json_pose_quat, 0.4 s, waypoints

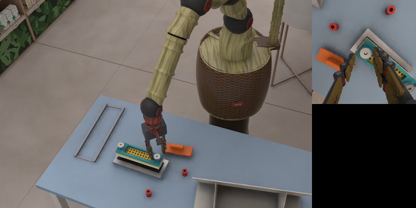R 511 -393 132, -1 0 -100, 31 -95 0, 42. Base. Camera 1523 -297 1489, -69 -5 -72, 1 100 -8
{"arm": {"position": [0.511, -0.393, 0.132], "rotation": [0.001, -0.987, -0.158, 0.003], "gripper": 0.042}, "base": [0.000, 0.000, 0.000]}

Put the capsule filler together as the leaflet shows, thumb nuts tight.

{"arm": {"position": [0.493, -0.375, 0.148], "rotation": [0.004, -0.952, -0.307, 0.005]}}
